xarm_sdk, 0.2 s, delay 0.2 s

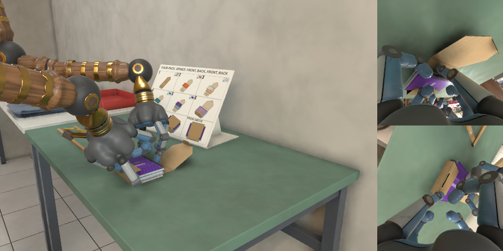R 561 -13 845, 21 55 -81, 84 33 44, 12, tips 0 2 177, 34 0 132, 0 34 132, -34 0 132. L 623 110 820, 17 -35 -92, 87 50 -4, 15, tips 0 0 179, 34 0 132, 0 -34 132, -34 0 132. Base. Camera 705 -793 1184, 2 96 -27, 100 -3 -1
right.set_servo_cartesian([560.7, -13.3, 844.9, 151.5, -23.3, 123.4])
right.set_gripper_position(54)
right.move_thumb(0.0, 2.4, 177.2)
right.move_index(34.2, 0.1, 132.2)
right.move_middle(0.2, 34.4, 132.2)
right.move_ring(-34.5, 0.1, 131.9)
left.set_servo_cartesian([623.1, 109.7, 820.2, -177.8, 22.8, 120.8])
left.set_gripper_position(63)
left.move_thumb(0.0, 0.0, 178.6)
left.move_index(34.2, 0.3, 132.5)
left.move_middle(0.1, -34.2, 131.9)
left.move_ring(-34.0, -0.4, 132.2)
base.move(0.0, 0.0, 0.0)

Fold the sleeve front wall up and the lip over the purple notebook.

right.set_servo_cartesian([561.5, -16.0, 840.1, 151.6, -23.2, 123.3])
right.set_gripper_position(80)
right.move_thumb(0.0, -3.8, 180.3)
right.move_index(34.5, 0.1, 132.8)
right.move_middle(0.2, 34.6, 132.4)
right.move_ring(-34.1, 0.0, 132.4)
left.set_servo_cartesian([621.5, 109.1, 816.7, -177.6, 22.6, 120.8])
left.set_gripper_position(72)
left.move_thumb(0.0, 2.0, 180.6)
left.move_index(33.5, 0.1, 132.1)
left.move_middle(0.3, -34.1, 132.6)
left.move_ring(-34.4, -0.4, 132.7)
